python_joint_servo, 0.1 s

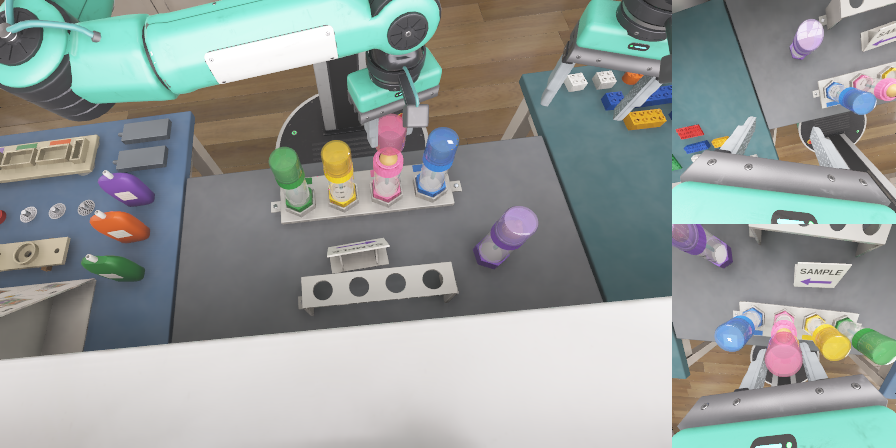R joints 72 13 -88 107 -107 92 -103, 451 49 208, 0 0 -100, 27 -96 0, 47. L joints 105 61 -117 121 89 -74 33, 484 300 263, 1 -1 -100, -43 -90 0, 80. Torso joints 686. Base. Camera 792 -22 672, -39 -5 -92, 9 99 -9
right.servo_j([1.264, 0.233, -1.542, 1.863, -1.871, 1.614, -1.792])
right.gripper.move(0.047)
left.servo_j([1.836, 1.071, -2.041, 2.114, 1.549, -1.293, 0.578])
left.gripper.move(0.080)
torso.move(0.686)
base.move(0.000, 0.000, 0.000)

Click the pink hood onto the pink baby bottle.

right.servo_j([1.258, 0.232, -1.548, 1.858, -1.879, 1.608, -1.794])
right.gripper.move(0.040)
left.servo_j([1.835, 1.070, -2.041, 2.113, 1.550, -1.293, 0.578])
